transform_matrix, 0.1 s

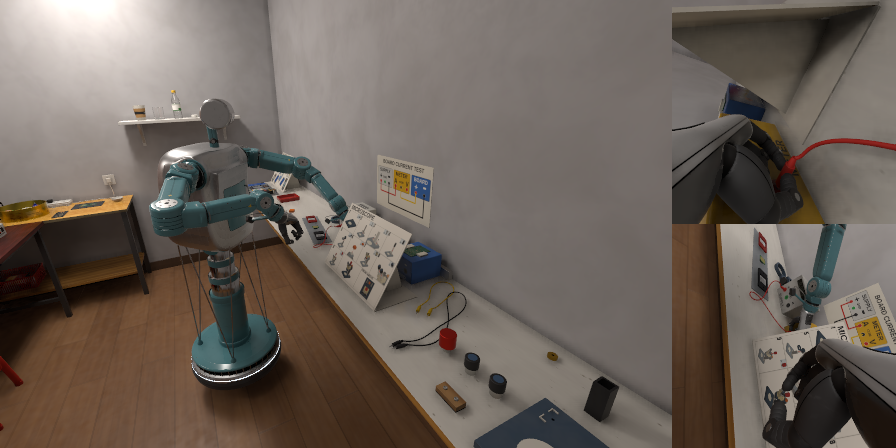R 476 -229 204, 33 -10 -94, 29 96 0, 8, tips 17 30 107, 18 63 108, 6 44 74. L 666 158 37, 33 24 -91, -58 81 0, 1, tips 19 -35 106, 19 -57 107, 7 -45 63. Base. Camera 847 -1283 698, -19 91 -36, 98 19 -4
right matrix: -0.900 0.288 0.326 0.476 0.271 0.958 -0.096 -0.229 -0.340 0.002 -0.940 0.204; gripper: 0.008; thumb: 0.017 0.030 0.107; index: 0.018 0.063 0.108; middle: 0.006 0.044 0.074
left matrix: -0.741 -0.585 0.329 0.666 -0.535 0.811 0.237 0.158 -0.405 0.000 -0.914 0.037; gripper: 0.001; thumb: 0.019 -0.035 0.106; index: 0.019 -0.057 0.107; middle: 0.007 -0.045 0.063
base: 0.000 0.000 0.000

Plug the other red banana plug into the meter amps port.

right matrix: -0.901 0.288 0.326 0.476 0.271 0.958 -0.096 -0.229 -0.340 0.002 -0.941 0.204; thumb: 0.017 0.030 0.106; index: 0.018 0.064 0.108
left matrix: -0.740 -0.586 0.330 0.672 -0.535 0.810 0.238 0.164 -0.407 0.000 -0.913 0.038; gripper: 0.000; thumb: 0.019 -0.053 0.096; index: 0.022 -0.040 0.096
